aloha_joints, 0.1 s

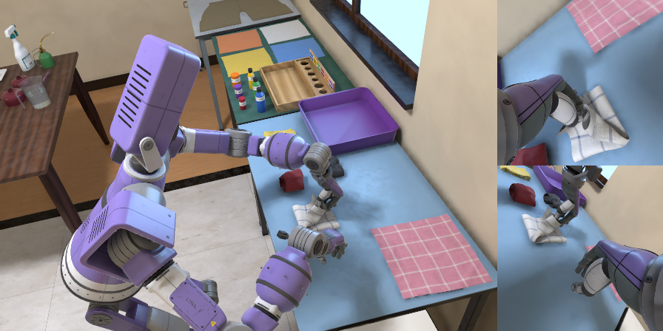R joints 68 38 -47 107 50 -67 7, 526 -82 851, 2 2 -100, 74 67 3, 20, tips 15 29 125, 21 64 125, 4 64 125, -13 65 122. L joints 81 27 -54 78 47 -90 47, 562 139 807, -44 -8 -90, -88 -14 45, 0, tips 16 -41 123, 21 -55 125, 4 -55 125, -12 -50 122. Torso joints 405. Base. Camera 367 -804 1876, -2 75 -66, 99 -9 -13
[1.419, 0.472, -0.945, 1.365, 0.821, -1.574, 0.824, 0.00, 0.016, -0.041, 0.123, 0.021, -0.055, 0.125, 0.004, -0.055, 0.125, -0.012, -0.050, 0.122, 1.194, 0.657, -0.820, 1.867, 0.878, -1.173, 0.129, 0.21, 0.015, 0.029, 0.125, 0.021, 0.064, 0.125, 0.004, 0.064, 0.125, -0.013, 0.065, 0.122, 0.405, 0.000, 0.000, 0.000]

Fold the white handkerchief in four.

[1.449, 0.424, -0.936, 1.245, 0.848, -1.599, 0.814, 0.00, 0.017, -0.051, 0.119, 0.021, -0.047, 0.122, 0.004, -0.052, 0.123, -0.012, -0.050, 0.122, 1.193, 0.657, -0.820, 1.866, 0.879, -1.173, 0.129, 0.21, 0.015, 0.030, 0.125, 0.021, 0.064, 0.125, 0.004, 0.064, 0.125, -0.013, 0.065, 0.122, 0.405, 0.000, 0.000, 0.000]
